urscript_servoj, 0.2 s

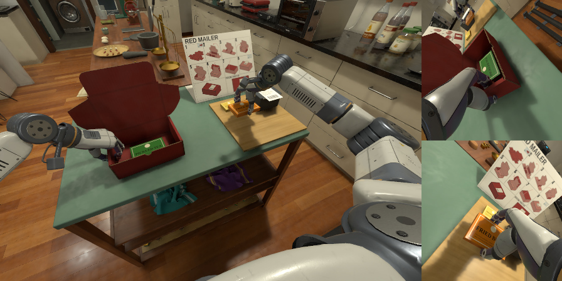R joints 54 62 -42 92 62 -69 19, 617 -402 867, 1 0 -100, 100 6 1, 70, tips 16 5 124, 24 89 125, 6 89 125, -10 40 59, -21 39 54. L joints 66 41 -64 91 87 -67 -40, 588 129 825, 15 6 -99, -17 99 3, 5, tips 14 -39 123, 23 -58 125, 6 -60 125, -10 -43 56, -22 -42 51. Torso joints 575. Base. Camera 123 -32 1288, 63 -28 -72, -40 -91 0
servoj([0.9341, 1.0819, -0.7374, 1.6110, 1.0889, -1.2067, 0.3242]) # right
rq_move(70) # right
set_thumb([0.016, 0.005, 0.124]) # right
set_index([0.024, 0.089, 0.125]) # right
set_middle([0.006, 0.089, 0.125]) # right
set_ring([-0.010, 0.040, 0.059]) # right
set_little([-0.021, 0.039, 0.054]) # right
servoj([1.1560, 0.7118, -1.1198, 1.5969, 1.5111, -1.1627, -0.7027]) # left
rq_move(242) # left
set_thumb([0.014, -0.039, 0.123]) # left
set_index([0.023, -0.058, 0.125]) # left
set_middle([0.006, -0.060, 0.125]) # left
set_ring([-0.010, -0.043, 0.056]) # left
set_little([-0.022, -0.042, 0.051]) # left
set_torso([0.575])
set_base([0.000, 0.000, 0.0000])

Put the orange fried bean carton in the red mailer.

servoj([0.9373, 1.0786, -0.7379, 1.6072, 1.0893, -1.2104, 0.3215]) # right
rq_move(109) # right
set_thumb([0.016, 0.021, 0.124]) # right
set_index([0.023, 0.082, 0.125]) # right
set_middle([0.006, 0.081, 0.125]) # right
set_ring([-0.010, 0.041, 0.057]) # right
set_little([-0.021, 0.040, 0.052]) # right
servoj([1.1518, 0.7105, -1.1228, 1.5919, 1.5100, -1.1613, -0.7060]) # left
rq_move(255) # left
set_thumb([0.017, -0.052, 0.118]) # left
set_index([0.023, -0.054, 0.124]) # left
set_middle([0.006, -0.054, 0.123]) # left
